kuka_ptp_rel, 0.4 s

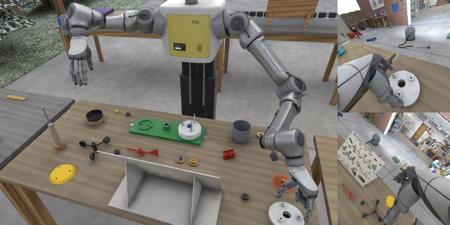R joints 53 82 -30 133 76 -78 49, 565 -300 414, 0 0 -100, 97 26 0, 104, tips 9 -10 133, 25 112 135, 6 113 135, -11 113 131. L joints 23 48 -26 82 20 -62 88, 704 522 57, 25 -20 -95, -57 -82 2, 62, tips 10 2 134, 16 -105 135, 7 -47 80, -11 -44 71. Torso joints 792. Base. Camera 1284 326 847, -75 -30 -59, -32 94 -7

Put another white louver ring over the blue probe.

R: PTP_REL {A1 -0.05, A2 0.04, A3 0.02, A4 0.06, A5 -0.02, A6 0.03, A7 0.03}
L: PTP_REL {A1 -0.24, A2 -1.04, A3 -0.49, A4 -2.00, A5 -1.01, A6 1.90, A7 0.19}
